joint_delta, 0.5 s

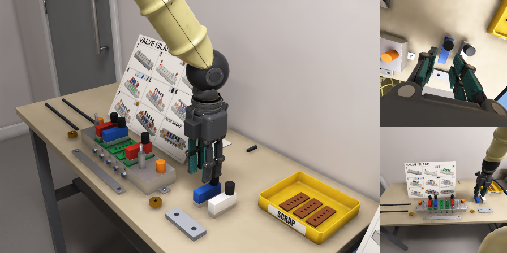R joints 151 21 -28 111 -5 -34 -23, 585 -579 97, 0 1 -100, -14 -99 -1, 35. Torso joints 606. Camera 17 -1045 570, 66 60 -45, 67 -74 0

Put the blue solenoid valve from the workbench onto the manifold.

R456521513502499548500500
